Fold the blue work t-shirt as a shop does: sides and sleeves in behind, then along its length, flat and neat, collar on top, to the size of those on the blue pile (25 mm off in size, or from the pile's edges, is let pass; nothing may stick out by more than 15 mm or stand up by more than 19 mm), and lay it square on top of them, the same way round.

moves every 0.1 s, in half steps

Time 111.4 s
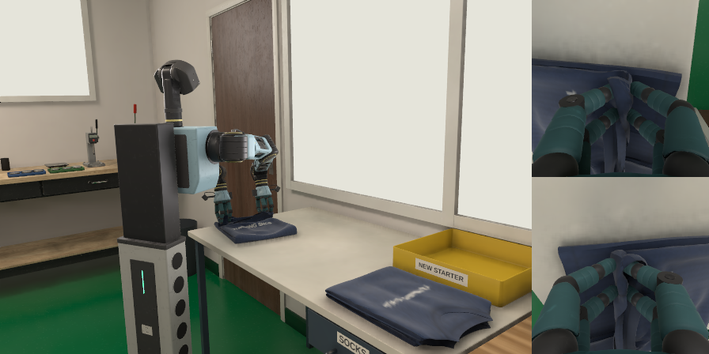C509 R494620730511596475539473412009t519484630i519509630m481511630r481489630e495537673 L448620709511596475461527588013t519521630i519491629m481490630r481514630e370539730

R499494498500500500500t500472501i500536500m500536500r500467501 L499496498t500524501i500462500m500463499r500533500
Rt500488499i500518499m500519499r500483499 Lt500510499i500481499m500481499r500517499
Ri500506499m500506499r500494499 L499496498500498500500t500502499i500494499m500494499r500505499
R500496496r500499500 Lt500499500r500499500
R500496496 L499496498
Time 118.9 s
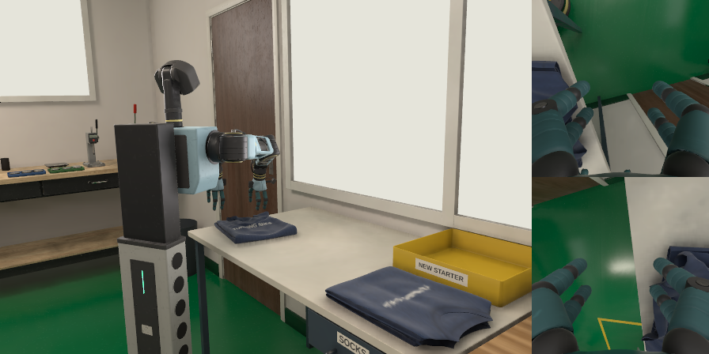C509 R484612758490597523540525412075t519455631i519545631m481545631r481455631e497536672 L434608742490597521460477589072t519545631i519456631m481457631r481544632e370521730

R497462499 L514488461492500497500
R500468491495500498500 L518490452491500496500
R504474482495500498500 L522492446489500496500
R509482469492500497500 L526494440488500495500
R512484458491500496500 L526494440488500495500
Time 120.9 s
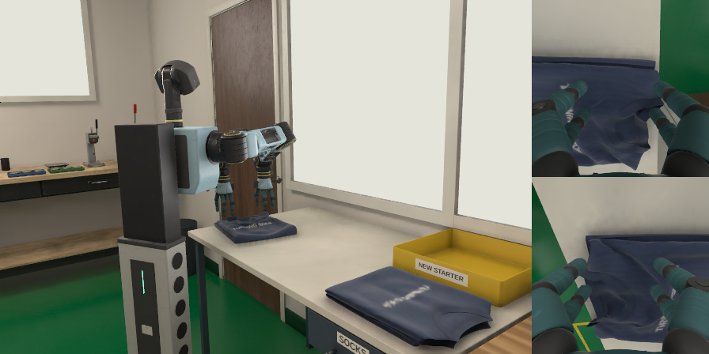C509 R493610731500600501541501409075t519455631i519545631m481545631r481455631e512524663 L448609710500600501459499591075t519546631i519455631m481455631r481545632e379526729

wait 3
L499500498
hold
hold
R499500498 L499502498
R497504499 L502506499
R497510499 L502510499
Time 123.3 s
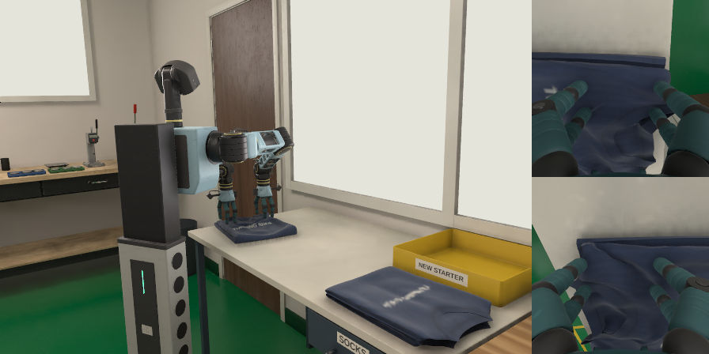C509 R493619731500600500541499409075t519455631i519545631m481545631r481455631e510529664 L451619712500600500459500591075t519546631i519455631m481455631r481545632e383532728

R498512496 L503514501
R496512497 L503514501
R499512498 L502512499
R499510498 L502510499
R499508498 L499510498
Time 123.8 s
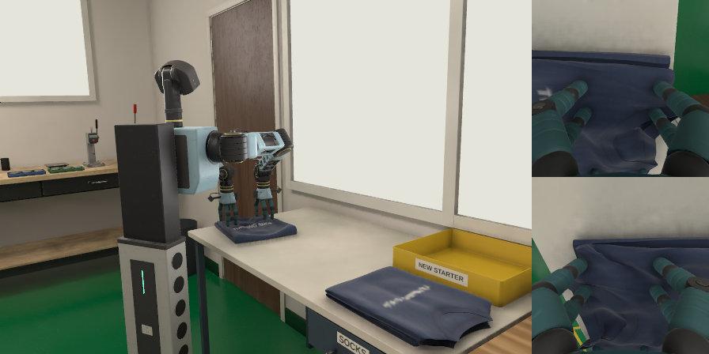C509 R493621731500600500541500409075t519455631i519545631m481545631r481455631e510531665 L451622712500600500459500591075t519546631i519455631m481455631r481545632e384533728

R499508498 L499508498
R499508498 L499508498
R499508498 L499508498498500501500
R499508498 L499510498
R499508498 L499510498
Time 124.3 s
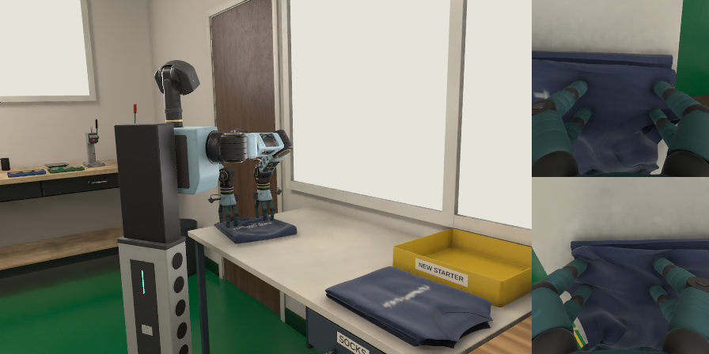C509 R493623731500600500541500409075t519455631i519545631m481545631r481455631e509532665 L451624712500600500459500591075t519546631i519455631m481455631r481545632e384535728

R499508498 L497508499
R496508497 L497508499m500499500
R499498498m500500501 L499498498
R499496498
hold
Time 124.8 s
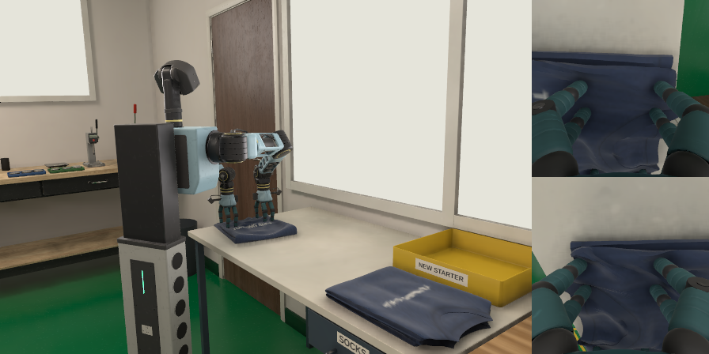C509 R493624731500600500541500409075t519455631i519546631m481545631r481455631e509532665 L451624712500600499459500591075t519546631i519455631m481455631r481546632e384535728

hold
Rm500501500
hold
Lm500499499
L497500499i500499499
L495500498t499500499
L494500496
L491500496
L491500496
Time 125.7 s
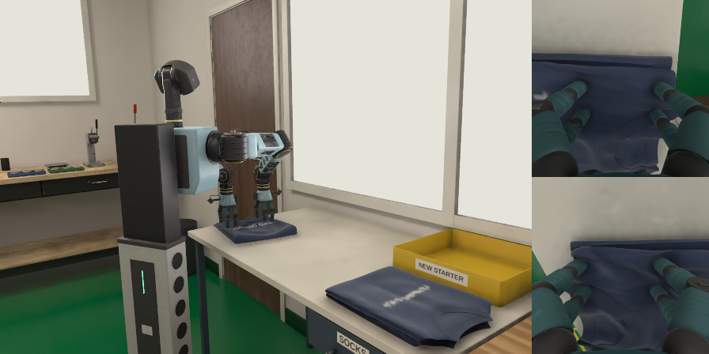C509 R493624731500600500541500409075t519455631i519546631m481546631r481455631e509532665 L451624712500600500459500591076t518546630i519454630m481454630r481546632e384535728

R500498500 L491500496t501500501i500501501m500500501
L493500495
R502500499 L493500495
R502500499m500500499 L491500496
Ri500500501 L491500496m500501500
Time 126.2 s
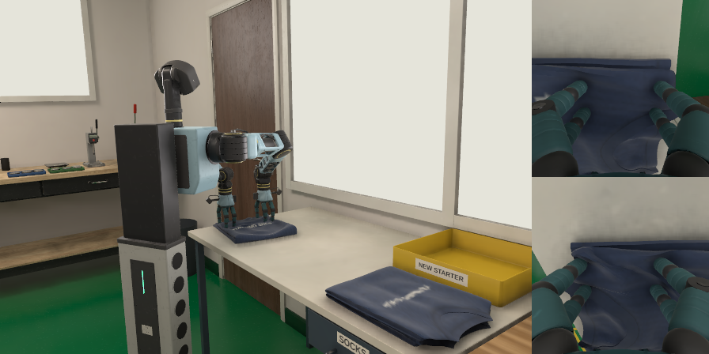C509 R493624731500600500541500409075t519455631i519546631m481546631r481455631e509532665 L449624711500600500459500591075t519546631i519454631m481454631r481546632e383535728

L491500496
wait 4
Ri500500499m500500501
R499500498 Lt499500500
R499502498 L496502497
R499504498 L496504497
R499506498
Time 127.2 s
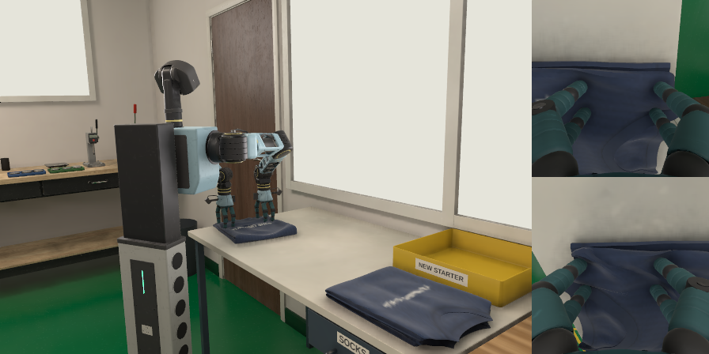C509 R493624731500600500541500409075t519455631i519546631m481546631r481455631e509533665 L448624711500600499459500591075t518546631i519454631m481455631r481546632e382534728

R499506498i500499500 L499504498t500500499
Lt501500499r500500499
L499504498
R500504500
hold
Li500500499
R501504497 Lt500500501
Rt499500501 Lm500500501
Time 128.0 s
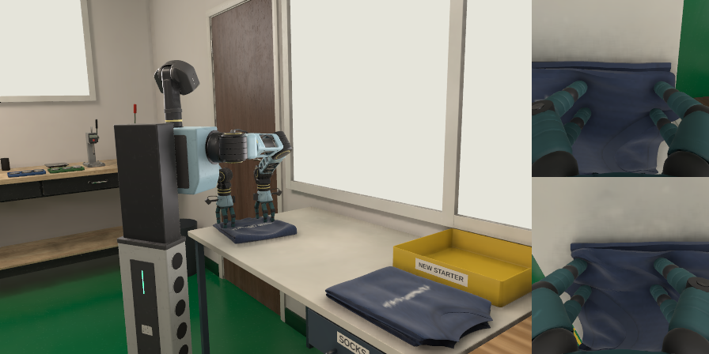C509 R493625731500600500541499409075t519455631i519546631m481546631r481455631e509533665 L448624711500600499459500591075t519546631i519454631m481455631r481546631e382535728

hold
Rm500499500
Ri500499501
Li500500501r500500501
Rt500503499i500494500m500495500r500505500 L499504498t500495500i500507501m500503500r500494501
R502504495i500495500 L500504496
Rt501504500r500505500 L501504493i500506500r500495500
R503504492t501505500i500495500m500495500r500505500 L501504493t500495500i500505500m500504500r500496500
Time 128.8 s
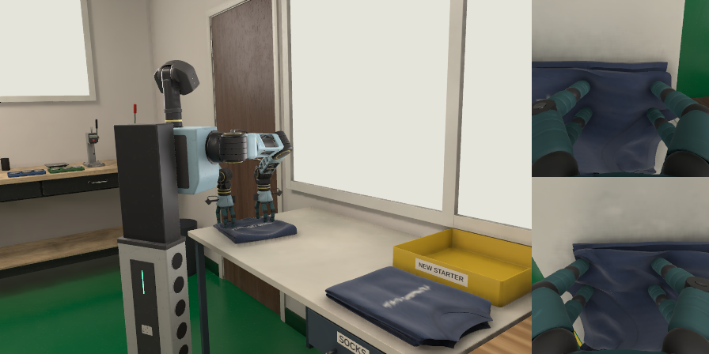C509 R493625730501600500541499409070t518457631i519543631m481543631r481457631e509533665 L449624710500600499459501591068t519542631i519458631m481456631r481542631e383535728

R503504492t500505500i500495500m500495500r500505500 L501504493t500495500i500505500m500504500r500496500
R504506491t500505500i500495500m500495500r500505500 L503504492t500495500i500505500m500504500r500495500
R504506491t500505500i500495500m500495500r500505500 L502504490t500495500i500505500m500504500
R504504491t500505500i500495500m500495500r500505500 L502506490t500495500i500505500m500505500r500495500
R504504489t500505500i500495500m500495500r500505500 L502504490t500495500i500505500m500505500r500495500
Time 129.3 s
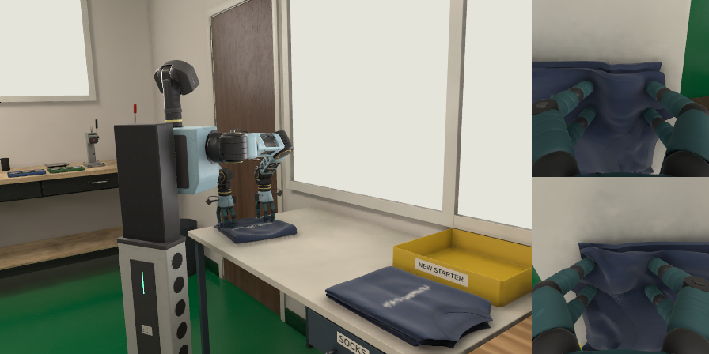C509 R494625729501600500541499409059t519464631i519538631m481538631r481462631e510532664 L449624709500600499459500591058t519536631i519462631m481461631r481538631e383535728

R504506489t500505500i500495500m500495500r500505500 L502504490t500495500i500500501m500505500r500495500
R504506491t500505500i500495500m500495500r500505500 L502506490t500495500i500499500m500505500r500495500
R504506491t500505500i500495500m500495500r500505500 L502506490t500495500m500505500r500495500
R504504491t500505500i500495500m500495500r500499500 L502504490t500495500m500505500r500495500
R504506489t500505500i500495500r500499500 L502504490t500495500m500505500r500495500
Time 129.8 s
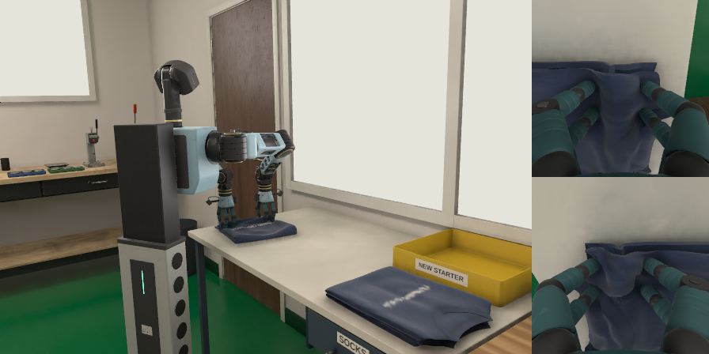C509 R494625728501600500541500409047t519470631i519533631m481533630r481466631e512532663 L450624708500600500459500591051t519530631i519464631m481466631r481532631e384535728

R504506489t500505500m500496500 L502506490t500495500m500505500r500494500
R504504491t500505500i500495501m500496501 L502506490t500495500
R504504491t500505500m500496501 L502504490t500495500m500504501r500494500
R504506491t500505500i500501501m500502501 L504504489t500495500m500499501r500494500
R504506489t500505500i500502500 L504504489t500495499r500494499
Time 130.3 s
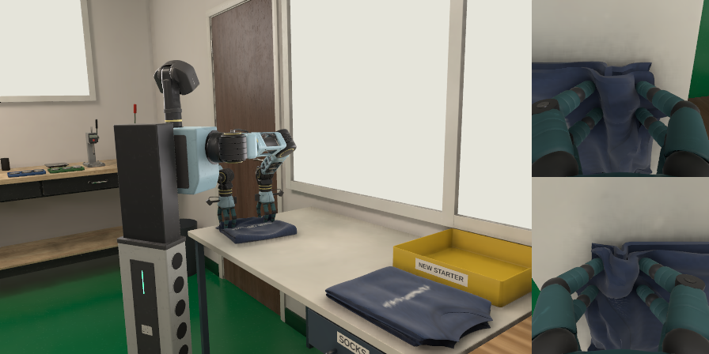C509 R495624726500600500541500409036t519476631i519528631m481528631r481464631e513531662 L450624706500600500459500591045t519525631i519464631m481471631r481527632e385535727

R505506488t500506500 L504506489t500494500m500498500r500494499
R505506488t500506500 L504506489r500494499
R505506488t500506499 L504504489t500495500
R505506488t500506499 L504504489t500494500r500495500
R505506488t500506499 L504506489r500495500
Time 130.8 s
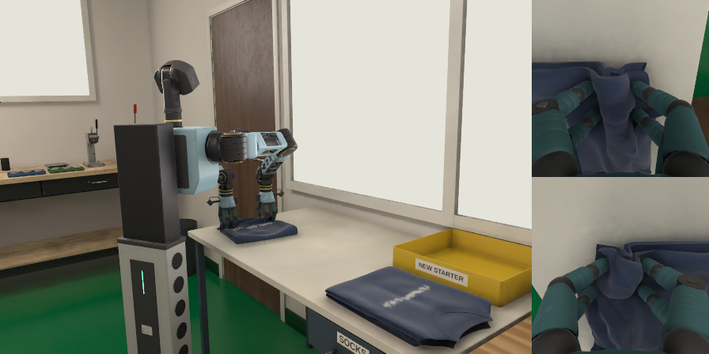C509 R496625725501600500541500409031t518482631i519529631m481529631r481464631e514531661 L451624705500600500459500591040t518519631i519463631m481469631r481521631e386536727

R506506490t500505500 L502506490t500494499r500495500
Rt500505500 Lt500494499r500495500
R504506494t500505500 L499504494t500494500r500495500
Rt500506499 Lt500495500r500494500
Rt500506499 Lt500495500r500494500
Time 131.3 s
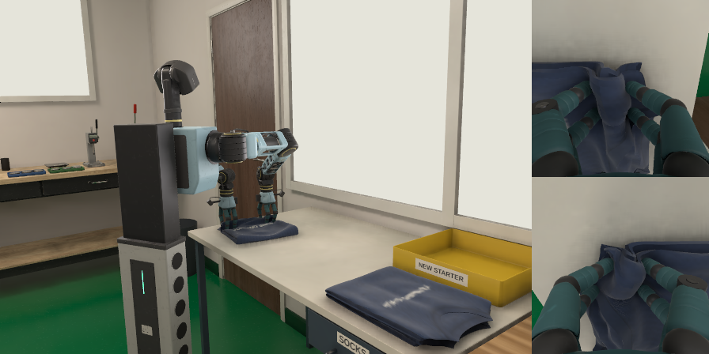C509 R496625724501600500541500409027t518487632i519530631m481530631r481465631e515530661 L452624704500600500459500591034t518513632i519462631m481469631r481516632e387536727

Rt500506499 L498506496t500494499r500493499
Rt500506499 Lt500494499r500493499
Lt500494499r500493499
Rt500509496i500485497m500485497r500515498 Lt500495500r500493499
Rt500519489i500468489m500468489r500533491 Lt500495500
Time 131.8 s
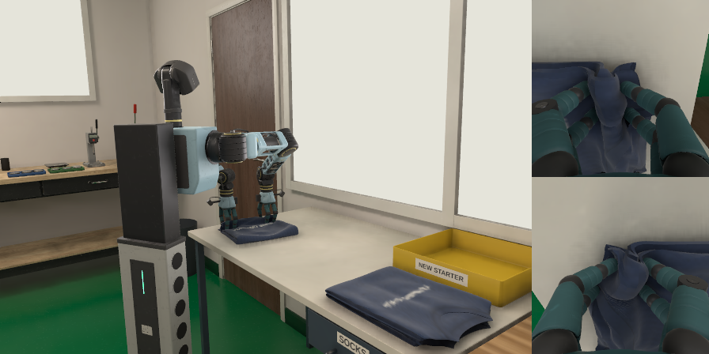C509 R496625724501600500541499409021t518492631i519529631m481529631r481467631e515530661 L451624704500600500459500591028t518507631i519462631m481469631r481511632e387536727

Rt500527482i500455478m500456478r500545480 Lt500495500r500493499
Rt500526483r500537481 Lt500494499
Ri500461479m500470483r500527485 Lr500493499
Rt501526484 Lt500498499r500493499
Lr500493499
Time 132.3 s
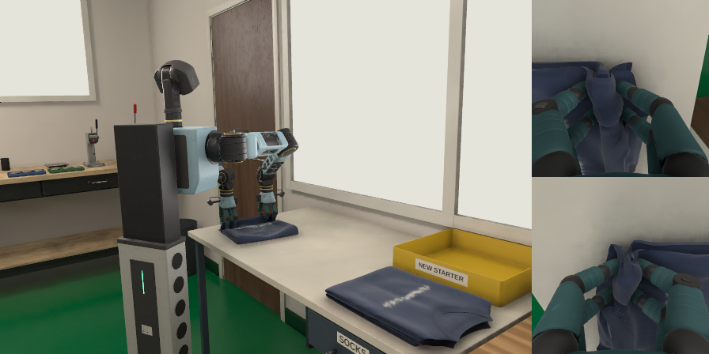C509 R496625724501600500541499409010t518495629i519521629m481514627r481486627e515530661 L452624704500600500459500591025t518503631i519461631m481468631r481506632e387536727

Lt500489494i500518498m500517497r500483491
Rt500527483m500470482 Lt500479487i500535491m500533489r500470478
Rr500526485 Lt500473480i500547482m500545479r500462466
Lt500477483r500465469
Lt500478484r500468472
Lt500479485
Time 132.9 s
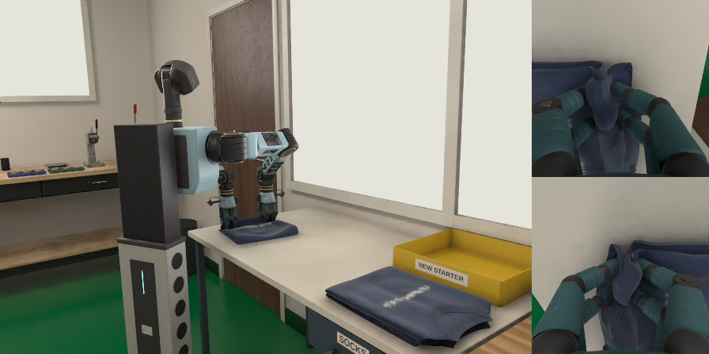C509 R496625724501600500541499409010t518495630i519521629m481514627r481486627e515530661 L452624703500600499459501591010t518496628i519470630m481473630r481498628e387536727

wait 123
R504496494501500502500 L499498494503502501500
R504486487 L503488487
R509476482 L506478481
R510468479 L507470478503500501500r500468472
R509462478 L508464476
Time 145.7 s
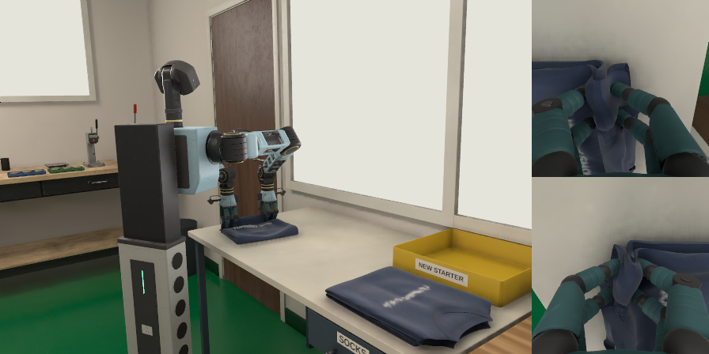C509 R497622722500600500542500409010t518495630i519521629m481513627r481487627e517528658 L453622702500600500459500591009t519496628i519470630m481474630r481498628e388534726

R507458478 L507460478
R505454479r500526485 L505456479
R504450482 L504454482
R504446482i500461478 L504448482
R504444482 L503446480
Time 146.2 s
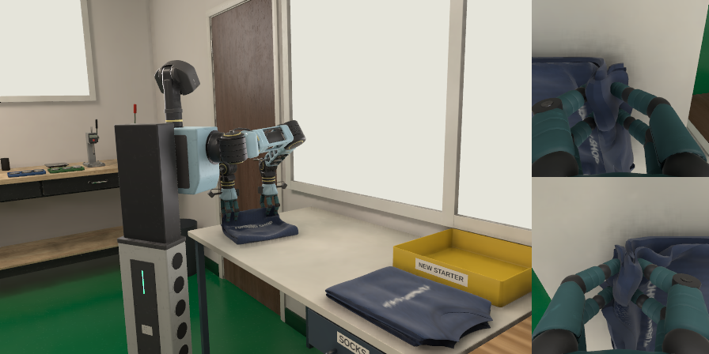C509 R499613718500600500542500409010t518495630i519521629m481514627r481487627e521522654 L454613698500600501459500591009t519496628i519470630m481474630r481499628e389530726

R504440482t500527483 L503440480
R504436482 L502438481
R503432483 L501434484
R502428481t501528482m500469482 L501430484
R500424482 L501424484
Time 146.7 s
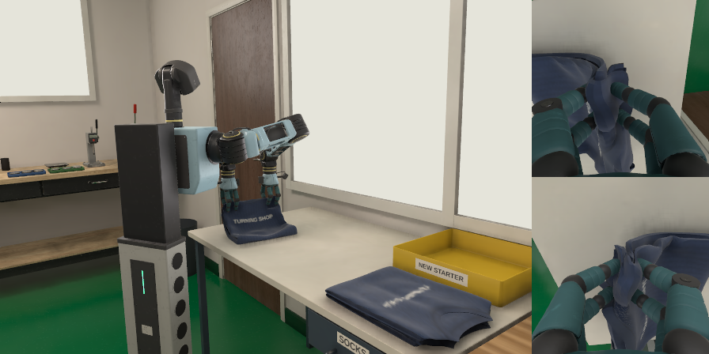C509 R500601715500600500541500409010t518495630i519521630m481514628r481487627e524516648 L455600695500600501459499591009t519496628i519470630m481474630r481499628e389524726

R501424484m500469481e505462475 L499426485
R499442489t500528482 L498446487
Rr500527484 L498470492
hold
Rm500469481
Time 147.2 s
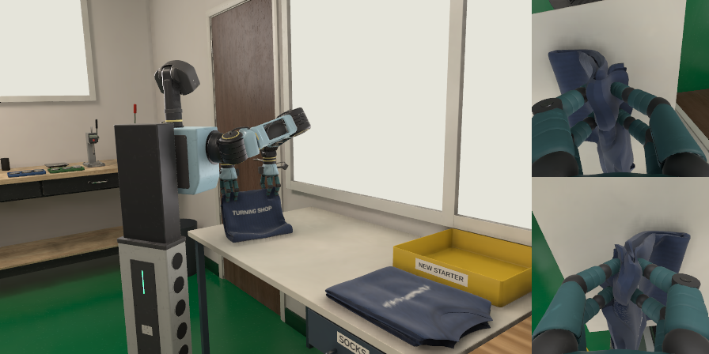C509 R500591713500600500541500409010t518495630i519521630m481514628r481487627e525510644 L455591692500600501459499591009t519496628i519470630m481474630r481499628e388520726

Ri500460477
hold
hold
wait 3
Re503510501
Re510528497
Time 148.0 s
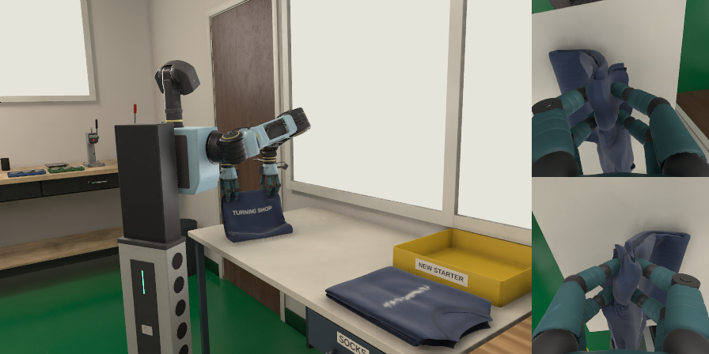C509 R500591713500600500541500409010t518495630i519521630m481514628r481487627e525511644 L455591693500600500459499591009t519496628i519470630m481474630r481499628e388520726

Re517550494
Re519562493
Re520574490
R499482498 L497482499
R499452498500502500500e506520495 L497452499
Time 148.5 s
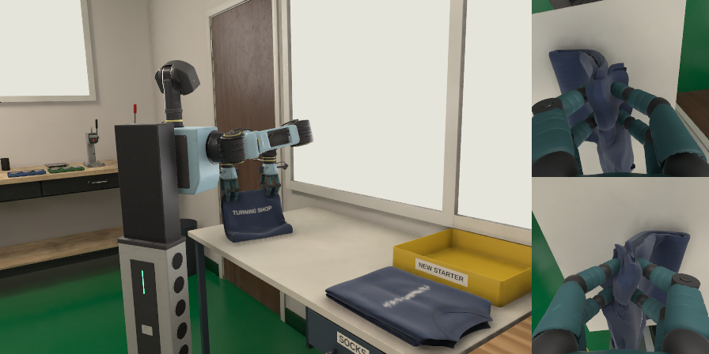C509 R500590713500600500541500409010t518495630i519521630m481514628r481487627e529521643 L455590693500600500459500591009t519496628i519470630m481474630r481499628e388519726

R497424499e502492495 L497424499
R496410497500502500500e498476496 L496410497
R497406499e496470497 L496408497
R497410499 L497410499
R497414499 L497414499
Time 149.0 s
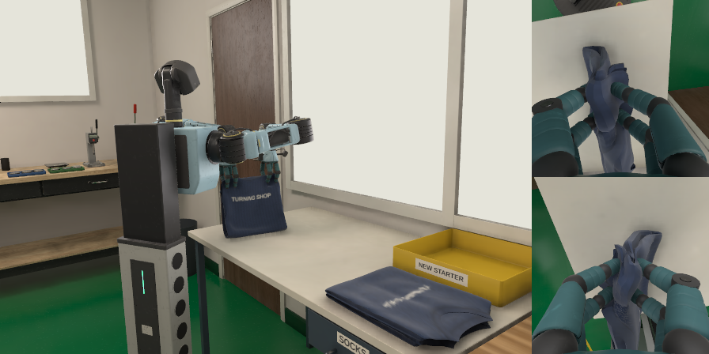C509 R500574713500600500541501409010t518495630i519521630m481514628r481487627e529518641 L455574692500600501459499591009t519496628i519470630m481474630r481499628e386512725

R497418499 L497420499
R496422497500504500500 L496424502500504500500
R496428493500510500500 L492430506500508500500
R493434490500514500500 L486434512500514500500
R489440488499518498500 L479442515500518500500
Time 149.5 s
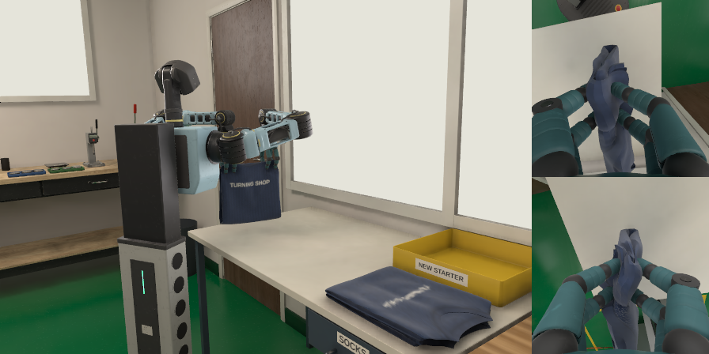C509 R500559712499600501537501407010t518495630i519521630m481514628r481487627e528512641 L455559694500600500462500593009t519496628i519470630m481474630r481499628e384507724

R483446488499522498500 L471446522501522502500
R477452489500524500500 L463454525501524502500
R471460488500526500500 L458462528501526502500
R464468487500528500500m500468480 L453470531500526500500
R460478487500530500500 L448478535500528500500
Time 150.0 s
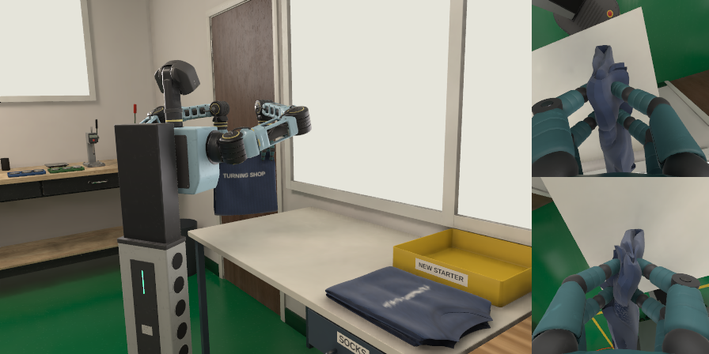C509 R496550710500600501522501403009t518495630i519521630m481514628r481487627e527508641 L448550699500600500478500598009t519496628i519470630m481474630r481499628e377505725

R455488487498532501500 L445488537501532502500
R448494486498534501500 L442494541501534502500
R444498486498534501500 L439498544501534502500
R439498486500536500500 L436498546501536502500
R432498485500536500500t501529481e481480516 L434498547501536502500
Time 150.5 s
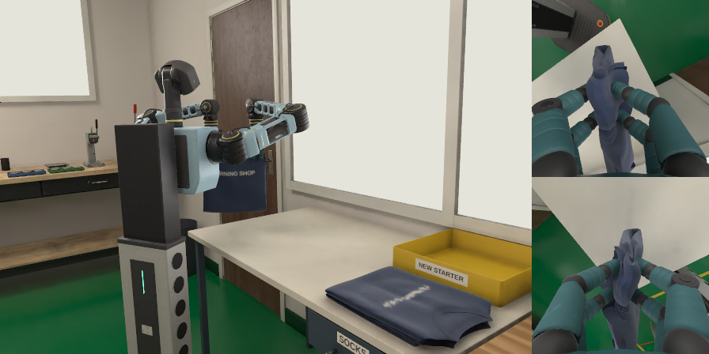C509 R486548707500600500500500400009t518495630i519521630m481514628r481488627e525506642 L437548707500600500500500600009t519495628i519470630m481474630r481498628e365508728

R427498485500538500500 L432498548501538502500
R423498485500540500500 L433498550500538500500
R421498486498540501500 L431500551501540502500
R418500488498540501500 L432500552501540502500
R415500487498542501500i500460476 L434500551501542502500
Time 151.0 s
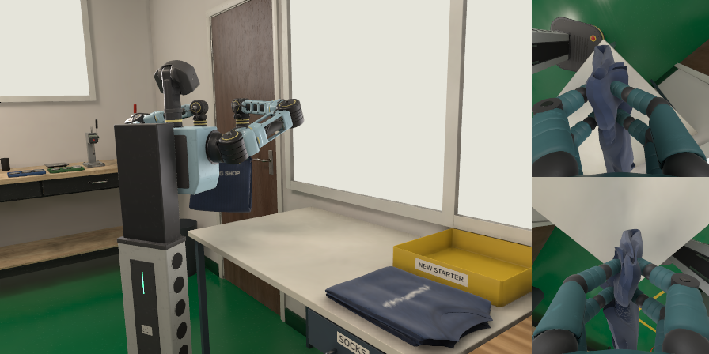C509 R471548705500600500474500404009t518496630i519521630m481514628r481488627e520502647 L424548718501600500526500596009t520495628i519470630m481474630r481498628e350513728

R412500486501542502500 L434498551501542502500e436516488
R410498487501542502500 L436498550501542502500e439514486
R409498488501542502500 L436498550501540502500
R405498490501542502500 L439498549501540502500
R403500491500542500500 L441500548500540500500
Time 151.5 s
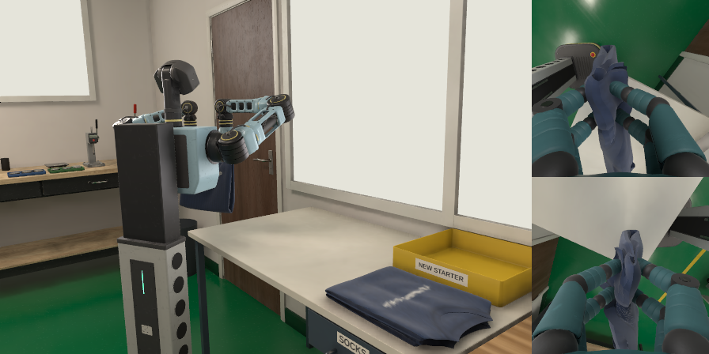C509 R453548703500600500448500415009t518496630i519521630m481514628r481488627e511497653 L411548728500600500552500585009t520495627i519470630m481474630r481498628e338516725

R404500493500542500500 L445500546502542499500
R404500493500540500500 L447498545503542501500
R404498493501540502500 L449498541503540501500
R407498493501540502500 L453498540502540504500
R410498494501538502500 L458498537501538502500
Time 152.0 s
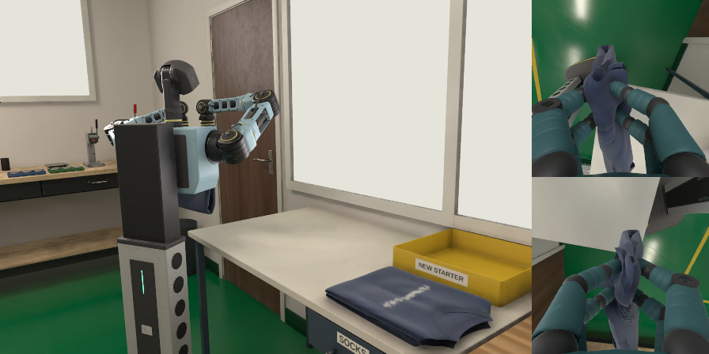C509 R433548702501600500426501432009t517496630i519521630m481514628r481488627e497493661 L400549738501600500573500568009t520494627i519470630m481474630r481498628e330519722

R412498495501538502500 L462498535503538501500
R413500497501536502500 L464498532503538501500
R416498498501536502500 L465498529503536501500
R421498500501534502500 L471498526501534502500
R428498499501532502500 L474498524501532502500
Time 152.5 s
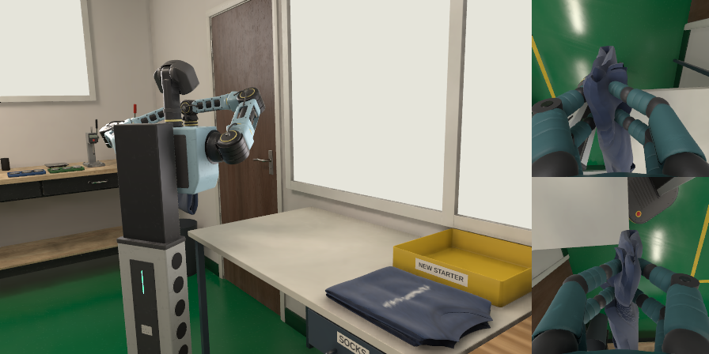C509 R416548702501600499412501453009t517496630i519521630m481514628r481488627e482490665 L392549745500600500588500547008t520494627i519470630m481474630r481498628e326521719

R435498500501530502500 L479498520500530500500
R439500499501530502500 L484498517502530499500
R445500499501528502500 L487498513502528499500
R452498498501526502500 L492498511503526501500
R461498498501522502500 L497498508501522502500
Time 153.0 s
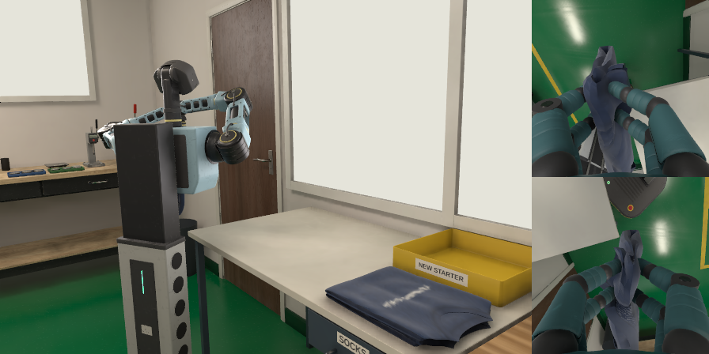C509 R404548702501600499404501471009t517496630i519521630m481514628r481488627e471490666 L389549749501600500596499529008t520494627i519470630m481474630r481498628e324521719

R470498498501520502500 L503498505500520500500
R480498497501516502500 L506498504500516500500
R489498496
hold
hold
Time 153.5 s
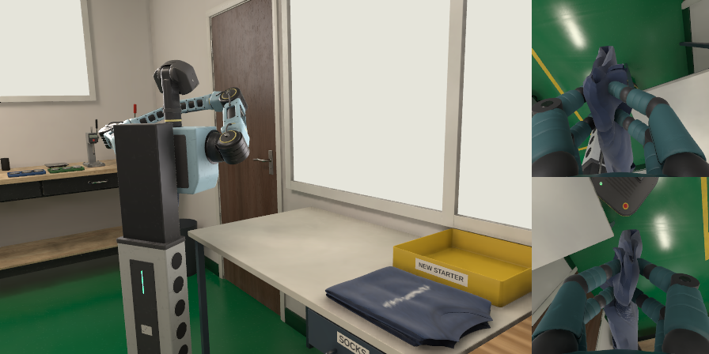C509 R399548702500600499402500480009t517496630i519521630m481514628r481488627e467490666 L389549750500600500598500520008t520494627i519470630m481474630r481497628e325521719

hold
hold
hold
R503498496
R504498496 L502496495
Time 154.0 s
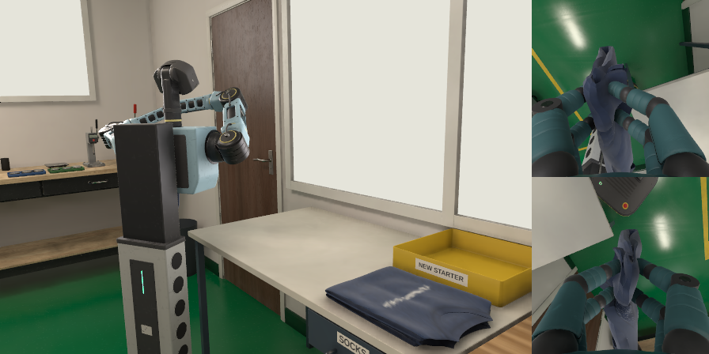C509 R399548702500600499402500480009t517496630i519521630m481514628r481488627e467490666 L389549750500600500598500520008t520494627i519470630m481474630r481497628e325521719

hold
hold
hold
R500500496502504499500 L501498497
hold
L501498497500502500500
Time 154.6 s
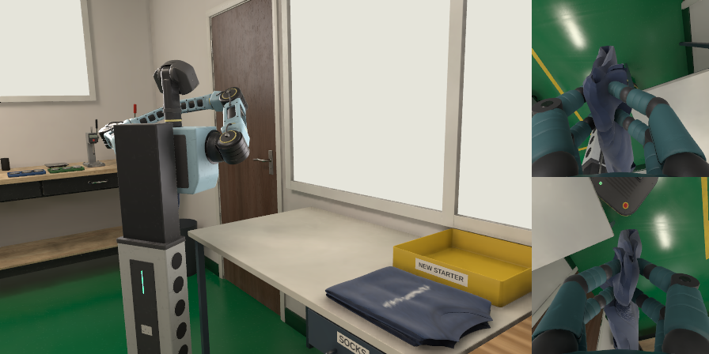C509 R400548702500600500402500480009t517496630i519521630m481514628r481488627e467489666 L389548750500600500598500520008t520494627i519470630m481474630r481497628e325521719

R503498496
R503498496
hold
hold
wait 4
B499498498
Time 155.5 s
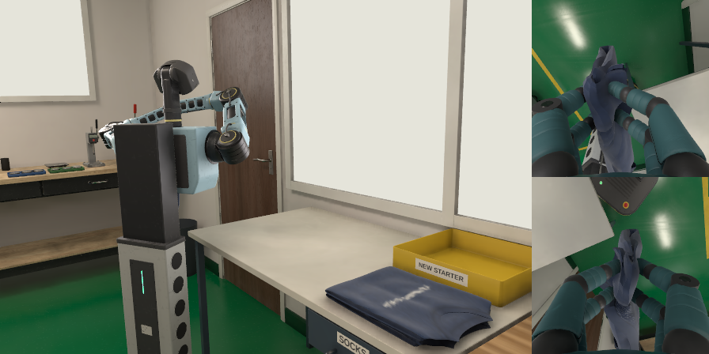C509 R400548702501600500402501481009t517496630i519521630m481514628r481488627e467489666 L389548750500600500598500520008t520494627i519470630m481474630r481497628e325521719

B496491489
B491481476
B485470462
R511496487501500502500 B479460450
R507496489 B474452439
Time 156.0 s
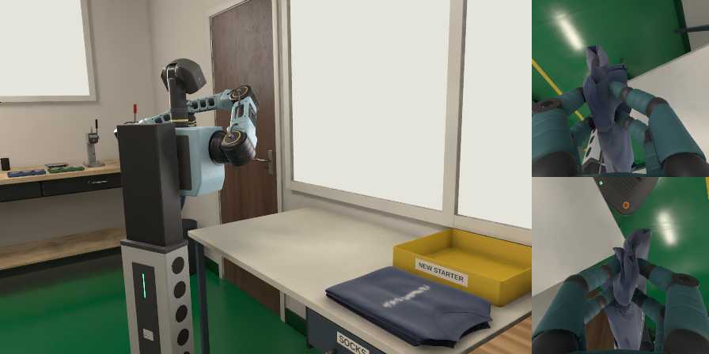C509 R419548690500600500400500493009t517496630i519521630m481514628r481488627e480489649 L414549739500600500600500508008t520494627i519470630m481474630r481497628e343521717

B471446431
B469442426
B467440423
B467440423
Lr500469473 B468441425
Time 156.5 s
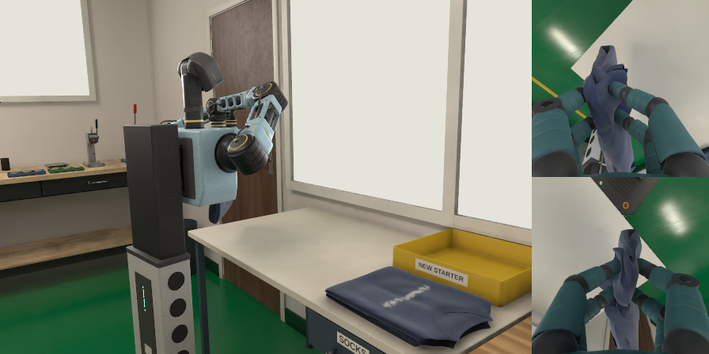C509 R454548655500600500402500519009t517496630i519521630m481514628r481488627e501489601 L463548704500600500598500481008t520493627i519469630m481474630r481497628e387521702

Rr500526484 B471445430
B474451438
B478459448
B483468460
B489479473
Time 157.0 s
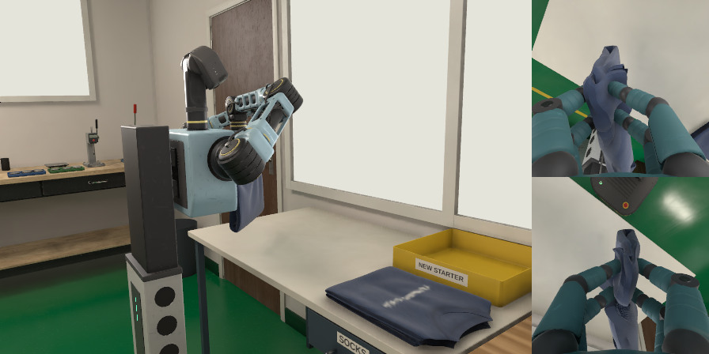C509 R474548624500600500407500537008t517496630i519521630m481514628r481489627e509490560 L491548670500600500593500463008t520493626i519469630m481473630r481497628e419521682

B495490487
B501493491
B505487484
B508475470
B510463457
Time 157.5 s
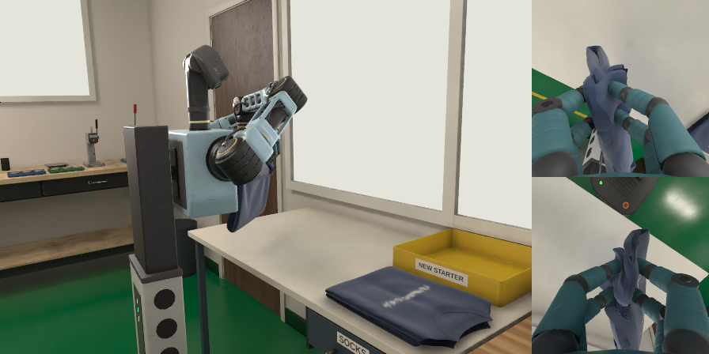C509 R483549618501600499410501544008t517496630i519521630m481514628r481489627e514490549 L504549662501600499590499456008t520493626i519469630m481473630r481497628e432521676

B513452444
R505496485502502501500 B514444434
B515438427
B516434424
B516433422
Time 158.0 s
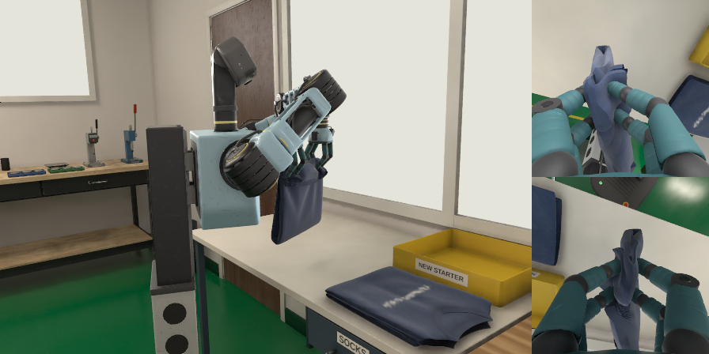C509 R519548578500600500424500565008t517496630i519521630m481514628r481489627e531489507 L550548616500600500576500435007t520493626i519469630m481473630r481497628e481521651

B516434423
B515438426
B514443433
B512451442
B510461454
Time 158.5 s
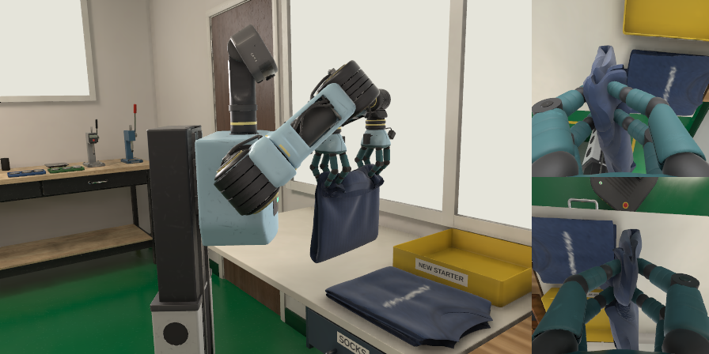C509 R542548534500600500441500581008t517496630i519521630m481514628r481489627e537489461 L582548563500600500559500419007t520493626i519469630m481473630r481497628e524521612

B508472467
B505484481
R496500506
hold
hold
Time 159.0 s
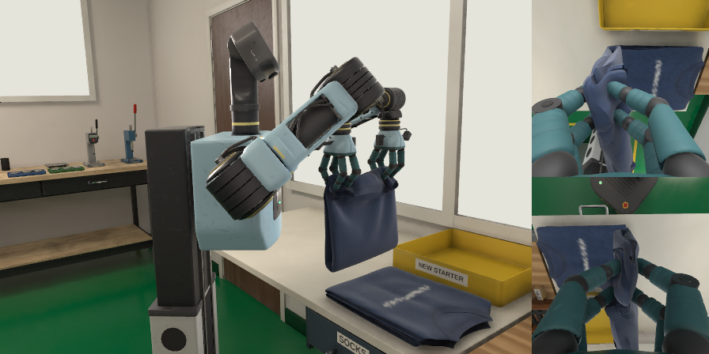C509 R545548525500600500445500584008t517496630i519521630m481514628r481489627e536489449 L586548553500600500555500416007t520493626i519469630m481473630r481497628e533521601

hold
hold
hold
hold
hold
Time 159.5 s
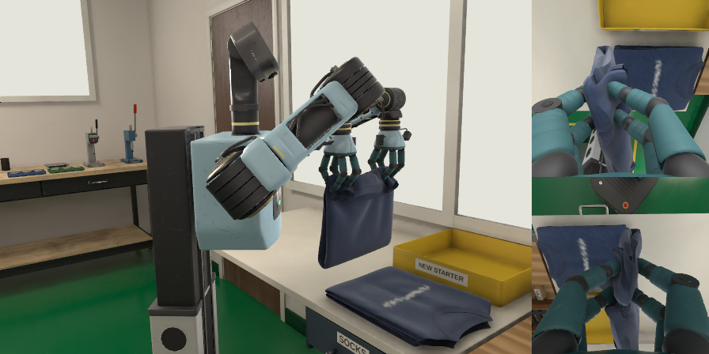C509 R545548525500600500445500584008t517496630i519521630m481514628r481489627e537489449 L586548552500600500555500416007t520493626i519469630m481473630r481497628e534521601

hold
hold
hold
hold
hold
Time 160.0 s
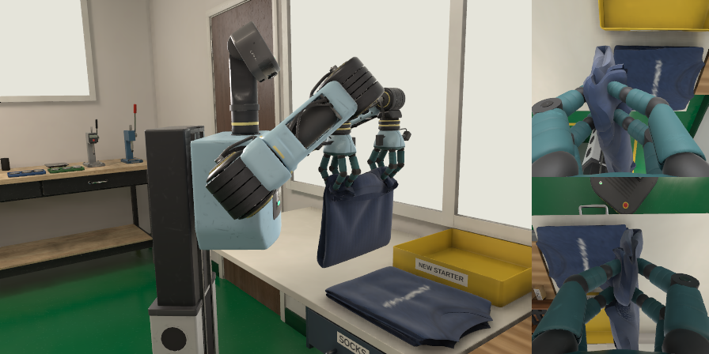C509 R545548525500600500445500584008t517496630i519521630m481514628r481489627e537489449 L586548552500600500555500416007t520493626i519469630m481473630r481497628e533521601

hold
hold
hold
hold
hold
